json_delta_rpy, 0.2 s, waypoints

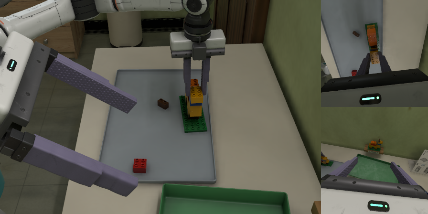R 458 -74 439, 78 14 -61, 17 -98 0, 128. L 526 434 130, 0 1 -100, 98 19 0, 30. Base. Camera 551 -408 774, -11 76 -64, 99 12 -3

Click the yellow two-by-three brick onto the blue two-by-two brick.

{"right": {"position": {"x": 0.5, "y": -0.1, "z": -0.1}}, "left": {"position": {"x": 0.0, "y": 0.0, "z": -8.0}, "rotation": {"roll": -0.1, "pitch": 0.1, "yaw": -0.1}, "grip": 0.17}, "base": {"forward": -0.2, "left": 0.0, "turn_left": 0.0}}
